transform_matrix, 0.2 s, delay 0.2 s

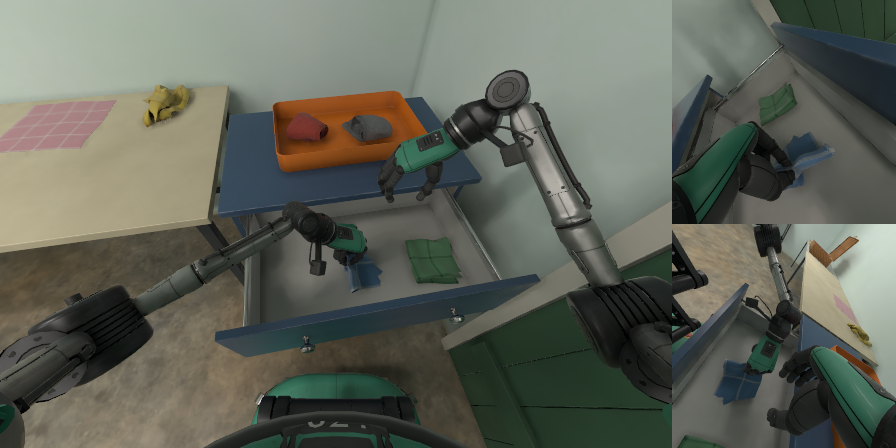R 490 -141 879, -1 1 -100, 0 100 1, 46, tips 15 17 125, 21 77 126, 4 77 125, -13 78 122, -28 79 109. L 447 -35 671, 0 0 -100, -19 98 0, 0, tips 15 -37 123, 17 -52 124, 6 -45 63, -10 -43 56, -22 -42 51. Base. Head 0 45. Camera 149 0 1253, 58 0 -81, 0 -100 0
right matrix: -1.000 -0.003 -0.008 0.490 -0.003 1.000 0.006 -0.141 0.008 0.006 -1.000 0.879; gripper: 0.046; thumb: 0.015 0.017 0.125; index: 0.021 0.077 0.126; middle: 0.004 0.077 0.125; ring: -0.013 0.078 0.122; little: -0.028 0.079 0.109
left matrix: -0.982 -0.187 -0.003 0.447 -0.187 0.982 0.003 -0.035 0.003 0.003 -1.000 0.671; gripper: 0.000; thumb: 0.015 -0.037 0.123; index: 0.017 -0.052 0.124; middle: 0.006 -0.045 0.063; ring: -0.010 -0.043 0.056; little: -0.022 -0.042 0.051
base: 0.000 0.000 0.000
head: 0.001 0.786

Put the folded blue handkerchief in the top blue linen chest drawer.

right little: -0.028 0.080 0.109
left matrix: -0.982 -0.186 -0.006 0.445 -0.186 0.982 0.004 -0.023 0.005 0.005 -1.000 0.717; thumb: 0.018 -0.060 0.113; index: 0.021 -0.030 0.114; middle: 0.006 -0.044 0.063; ring: -0.010 -0.042 0.056; little: -0.021 -0.042 0.051
